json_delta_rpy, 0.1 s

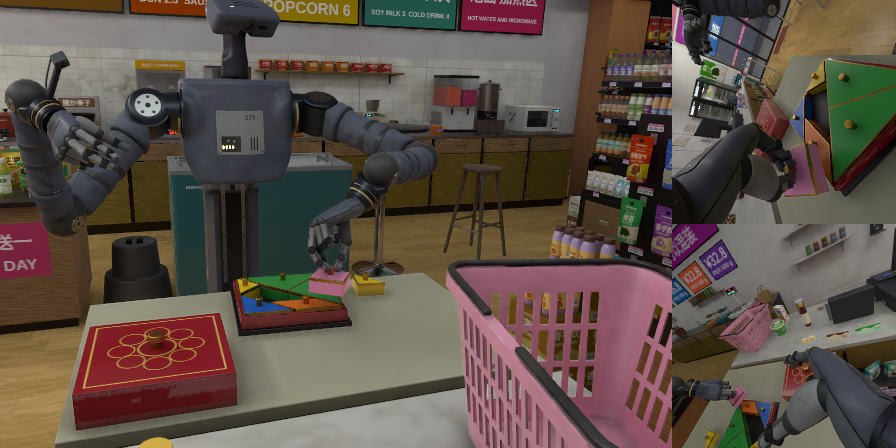R 480 -282 343, 7 86 -50, 99 -13 -9, 96, tips 15 -12 123, 23 106 124, 6 106 125, -10 40 66, -21 39 59. L 590 98 127, 41 -12 -91, 21 98 -4, 5, tips 15 -32 124, 24 -51 125, 6 -53 124, -10 -42 56, -22 -41 51. Base. Camera 1569 -222 482, -92 31 -25, 32 95 2

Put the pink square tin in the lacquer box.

{"left": {"position": {"x": -15.4, "y": -16.8, "z": -0.1}, "rotation": {"roll": 0.0, "pitch": -0.1, "yaw": -3.2}, "grip": 0.00}}
